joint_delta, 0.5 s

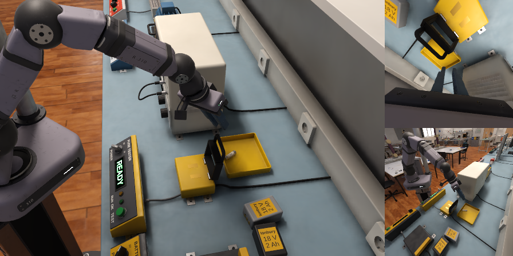R joints -52 30 96 16 27 -47, 389 469 988, 19 44 -87, -98 11 -16, 22. Torso joints 823. Camera 733 -186 1657, -41 60 -68, 83 56 0

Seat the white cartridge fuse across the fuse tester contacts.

R471651289314660819506
